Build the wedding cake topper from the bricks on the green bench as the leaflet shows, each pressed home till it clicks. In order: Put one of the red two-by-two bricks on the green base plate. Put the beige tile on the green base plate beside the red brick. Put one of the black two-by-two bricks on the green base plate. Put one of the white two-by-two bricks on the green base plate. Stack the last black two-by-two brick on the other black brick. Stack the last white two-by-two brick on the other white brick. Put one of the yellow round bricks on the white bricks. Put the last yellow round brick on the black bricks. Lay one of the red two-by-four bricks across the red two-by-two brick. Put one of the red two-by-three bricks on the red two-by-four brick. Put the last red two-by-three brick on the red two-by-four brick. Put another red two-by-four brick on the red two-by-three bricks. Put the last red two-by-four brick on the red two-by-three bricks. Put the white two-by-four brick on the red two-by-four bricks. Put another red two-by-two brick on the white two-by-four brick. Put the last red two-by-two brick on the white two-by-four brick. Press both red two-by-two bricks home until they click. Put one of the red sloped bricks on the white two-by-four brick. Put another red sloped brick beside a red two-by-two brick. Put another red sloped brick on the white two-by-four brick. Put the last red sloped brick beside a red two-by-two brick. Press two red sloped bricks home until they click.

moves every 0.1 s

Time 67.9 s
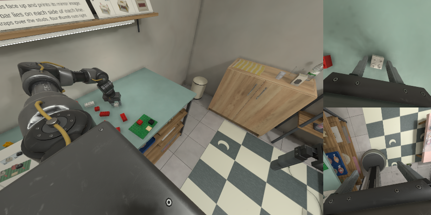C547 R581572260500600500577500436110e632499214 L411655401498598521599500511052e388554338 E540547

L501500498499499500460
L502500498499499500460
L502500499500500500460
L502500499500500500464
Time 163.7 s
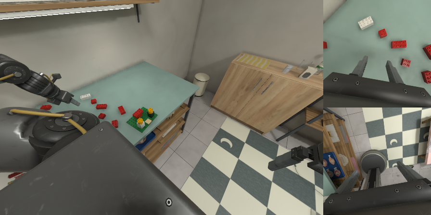C547 R581573260500600500577500436110e632500216 L370611362494592539599511488052e365526275 E540547

L451505511505461501500e497515519
L461511512504462503500
L471513513503466503500
L479513512503471503500
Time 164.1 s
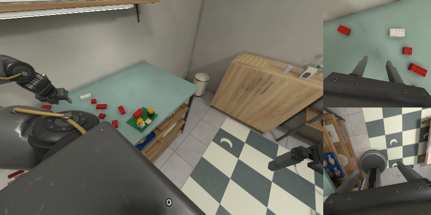C547 R581573260500600500577500436110e632500216 L354615366474590536592512537052e365528281 E540547

L486511509503478503500
L492508506503485503500
L496504503502491502500
L500502501501495501500
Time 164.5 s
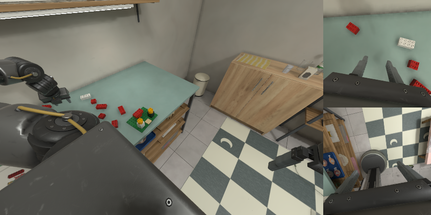C547 R581573260500600500577500436110e632500216 L350618368464588532583513555052e365530288 E540547

hold
hold
L502500499
B501500499
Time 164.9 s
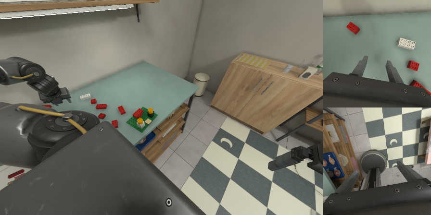C547 R581573260500600500577500436110e632500216 L350618368464587532582514555052e365530288 E540547

B508500495
B521500487
B532499481
L506500503 B531500482
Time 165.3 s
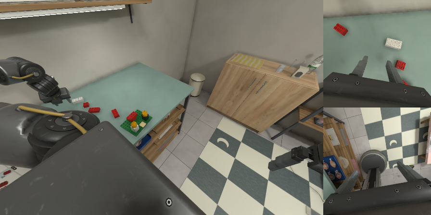C547 R581573260500600500577500436110e631500216 L350618369464587532582513555052e364530286 E540547

B519500490
hold
hold
hold
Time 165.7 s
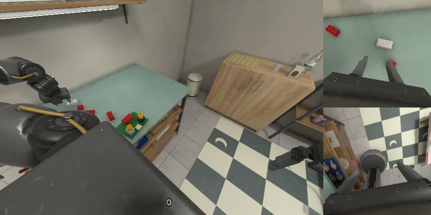C547 R581573260501600500577500436110e633500217 L350618369464587532582513555052e366531290 E540547

hold
hold
hold
hold
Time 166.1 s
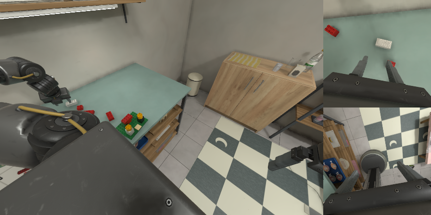C547 R581573260500600500577500436110e632500215 L350618368464587532582514555052e365530288 E540547

hold
hold
hold
R502502499 L489498497500495501500
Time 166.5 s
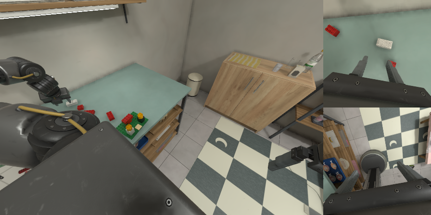C547 R581573260500600500577500436110e632500216 L350618368464587532582514555052e365530288 E540547

L473497493500488501500
L453498488500479501500
L442501487500473502500
L436508488502468503500e503521531
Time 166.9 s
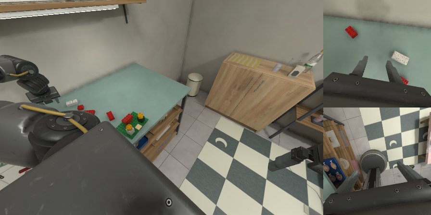C547 R581573260500600500577500436110e632500216 L330617365454587520562515577052e366530291 E540547

L437513489505466504500
R501501500 L438512489508463505500
L441506488510462507500
L449498487511462509500
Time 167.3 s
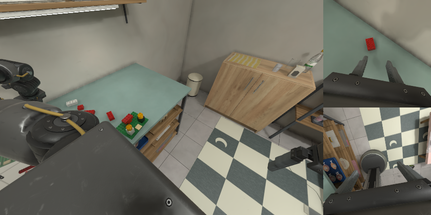C547 R581573260500600500577500436110e632500216 L305621361443582503517508598052e367538301 E540547

L458495486510465510500
L473497486506472509500
L486503486502480507500
L495509488500488505500
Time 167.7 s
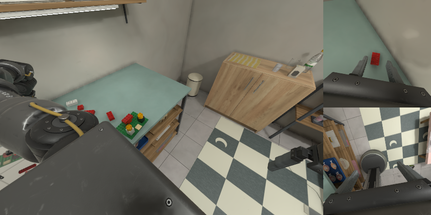C547 R581573260500600500577500436110e632500216 L293621357436575488482500598052e371544313 E540547

L499512490
L503510491
L506505492
hold
hold
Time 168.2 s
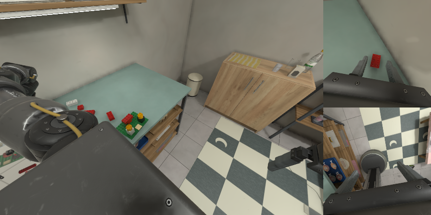C547 R581573260500600500577500436110e632500216 L292623357434574486480500598052e372547316 E540547

L506512493
L504519493500499498500
L504517494
L506508494
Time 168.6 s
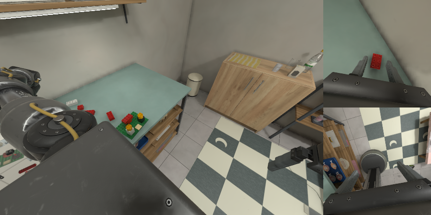C547 R581573260500600500577500436110e632500216 L290629356435575485479501598052e374551320 E540547

L509504494
L507498499504501501500e509508517
L506498500504502502500e511501519
Re488493517 L508504492501501500500e514501522
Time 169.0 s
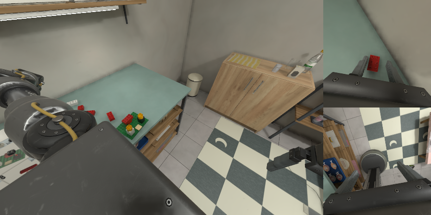C547 R581575260500600500577500436110e632501217 L288632358433574488480498598052e376553323 E540547

L509508487499499499500e514508524
L508508484e514512522
L507504487499499499500e513514520
L509503493
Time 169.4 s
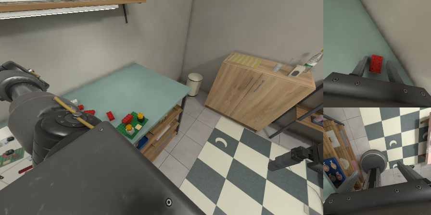C547 R581573260500600500577500436110e632500216 L287634356434574486479500598052e379550328 E540547

hold
L509496496
hold
L509495495501500500460
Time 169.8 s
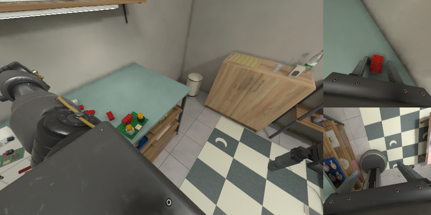C547 R581573260500600500577500436110e632500216 L287635355435574486480501598052e379551328 E540547

L509495495501500500460
L509495495501500500460
L509495495501500501460
L509495495501500501466
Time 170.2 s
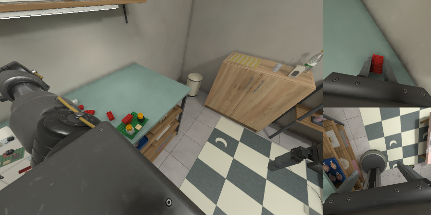C547 R581573260500600500577500436110e632500216 L287635355435575486480501598031e379551328 E540547

hold
hold
L509496496
hold
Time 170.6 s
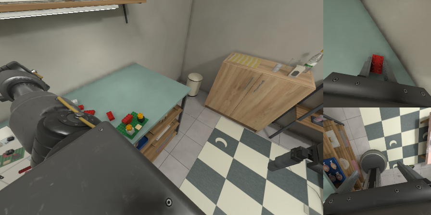C547 R581573260500600500577500436110e632500216 L287635356435574486480501598030e379551328 E540547

L509496495
hold
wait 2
L510490496501499500500
L513482496502498500500
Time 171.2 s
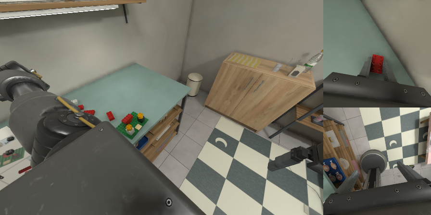C547 R581573260500600500577500436110e632500216 L288634356435574486479500598030e379550328 E540547

L518473496506495499500
L524469496510492498500
L532475498515489495500
L543489502519487492500
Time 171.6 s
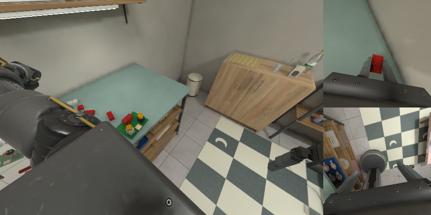C547 R581573260500600500577500436110e632500216 L296622358438578492469486594030e374538319 E540547

L552500506520489490500
L558502508516496489500
L562500508514501489500
L564499507514504488500
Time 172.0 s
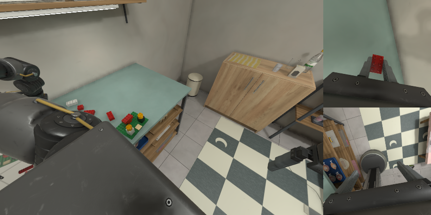C547 R581573260500600500577500436110e632500216 L318621362449586508463469588030e370529304 E540547

L565499505515504487500
L564499503516504487500e490509470
L558499500514503490500
L549500495510502493500
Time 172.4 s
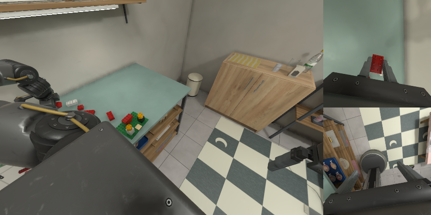C547 R581573260500600500577500436110e632500216 L341620363462588528462457582030e366527288 E540547

L535500490505501496500
L522501487502500499500
L512501489500499501500
hold
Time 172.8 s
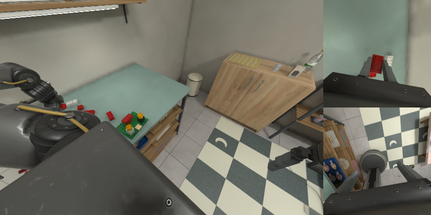C547 R581573260500600500577500436110e632500216 L348620360462587531462455581030e366526283 E540547

hold
hold
hold
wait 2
L501500498
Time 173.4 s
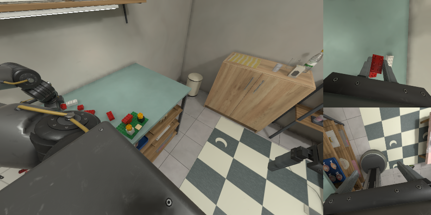C547 R581573260500600500577500436110e632500216 L348620359462587530462455581030e366526283 E540547

hold
hold
hold
R502499499 L502499499
R502495499e488487518 L502494499e499503509
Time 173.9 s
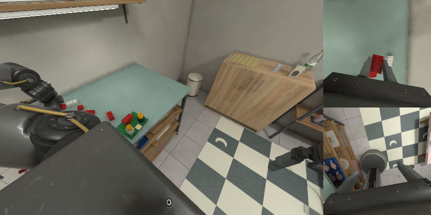C547 R581573260500600500577500436110e632500216 L348620359462587530462455581030e366526283 E540547

R502489499e488480518 L502488499e499496510
R501482499e488474519 L502481499e499488510
R501477499e487470518 L502476499e499485509
R502473500e487467516 L502471499e500482508
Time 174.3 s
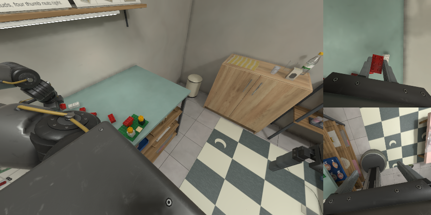C547 R581572259500600500577500436110e632501215 L348619359462587530462455581030e366527283 E540547

R502475500e487468517 L502474499e499484509
R502475499e487468518 L502475499e499483510
R501477499e488469519 L502477499e499484510
R501478499e488469519 L502477499e499484510
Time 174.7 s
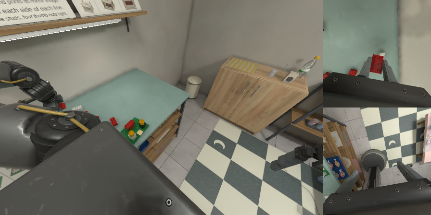C547 R581572259500600500577500436110e632500215 L349618359462587530462455581030e366526282 E540547

R501479499e488470519 L502477499e499485510
R502478499e488470519 L502477499e499486510
R502478499e488470519 L502478499e499486510
R502478499e487470519 L502478499e499486510
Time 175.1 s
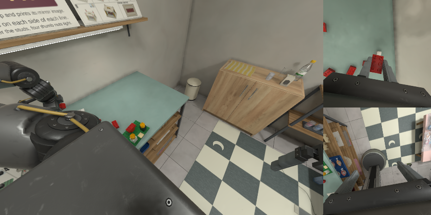C547 R581572259500600500577500436110e632500214 L349618359462587530462455581030e366526282 E540547

R502479499e487470519 L502478499e499486510
R502479500e487470520 L502477499e499485510
R502479500e487470520 L502478498e499486510
R502481499e488471521 L502480499e499487511
